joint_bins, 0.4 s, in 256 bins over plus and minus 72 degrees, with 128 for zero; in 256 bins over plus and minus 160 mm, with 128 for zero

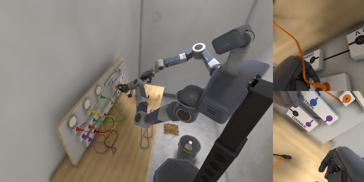R joints 21 100 -119 70 82 -35 32, 651 -104 145, 6 -12 -99, 90 43 0, 11, tips 18 29 107, 17 66 108, 6 43 74, -10 40 66, -21 39 60. L joints 13 50 -52 66 -3 -59 -100, 729 156 165, 90 43 -2, -17 38 91, 0, tips 17 -35 106, 18 -56 109, 6 -45 63, -10 -43 56, -22 -42 51. Torso joints 637. Base. Camera -124 721 878, 59 -54 -59, -66 -75 2

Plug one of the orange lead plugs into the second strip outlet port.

128 128 128 127 128 128 127 29 128 128 128 128 128 128 128 128 128 128 128 128 128 128 128 128 129 128 126 129 130 127 0 128 128 128 128 128 128 128 128 128 128 128 128 128 128 128 128 128 128 128
